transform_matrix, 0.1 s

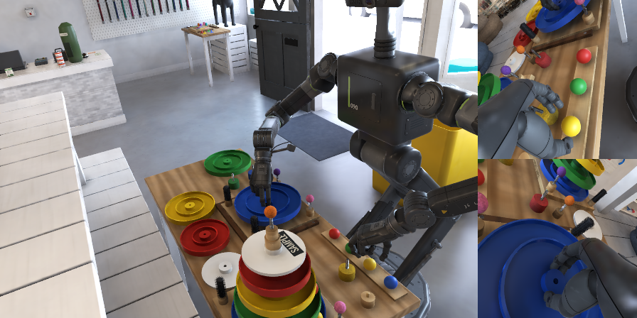R 399 -110 63, 0 0 -100, 61 80 0, 31, tips 15 24 124, 24 70 125, 6 71 125, -10 43 56, -22 42 51. L 282 288 61, 0 0 -100, -62 78 0, 47, tips 15 -16 124, 24 -77 126, 6 -78 125, -10 -40 66, -22 -39 60. Base. Camera 890 880 845, -33 -81 -48, -90 42 -10
right matrix: -0.796 0.605 -0.005 0.399 0.605 0.796 0.001 -0.110 0.004 -0.003 -1.000 0.063; gripper: 0.031; thumb: 0.015 0.024 0.124; index: 0.024 0.070 0.125; middle: 0.006 0.071 0.125; ring: -0.010 0.043 0.056; little: -0.022 0.042 0.051
left matrix: -0.782 -0.623 -0.003 0.282 -0.623 0.782 0.001 0.288 0.002 0.003 -1.000 0.061; gripper: 0.047; thumb: 0.015 -0.016 0.124; index: 0.024 -0.077 0.126; middle: 0.006 -0.078 0.125; ring: -0.010 -0.040 0.066; little: -0.022 -0.039 0.060
base: 0.000 0.000 0.000

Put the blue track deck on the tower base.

right matrix: -0.796 0.605 -0.004 0.399 0.605 0.796 0.001 -0.109 0.004 -0.001 -1.000 0.058; gripper: 0.017; thumb: 0.017 0.044 0.118; index: 0.022 0.058 0.122; middle: 0.006 0.061 0.122
left matrix: -0.782 -0.623 -0.003 0.282 -0.623 0.782 0.002 0.288 0.001 0.004 -1.000 0.061; index: 0.023 -0.078 0.126; little: -0.021 -0.039 0.060
